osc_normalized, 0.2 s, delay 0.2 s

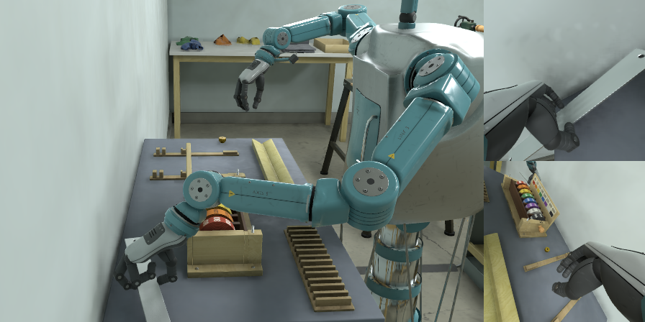R 366 -377 205, 0 0 -100, 85 52 0, 20, tips 15 29 125, 24 65 126, 6 64 126. L 621 363 38, 1 -5 -100, -95 -31 0, 19, tips 17 -21 107, 17 -70 108, 5 -41 64. Base. Camera 531 1236 601, -8 -94 -34, -100 8 3

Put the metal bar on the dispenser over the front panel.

[0.000, 0.000, 0.000, 0.000, 0.000, 0.000, 0.58, 0.000, 0.000, 0.000, 0.000, 0.000, 0.000, 0.000, 0.000, 0.000, 0.000, 0.001, 0.203, 0.000, 0.000, 0.000, 0.90, 0.000, 0.000, 0.000, 0.000, 0.000, 0.000, 0.000, 0.000, 0.000, 0.000, 0.000, 0.000]
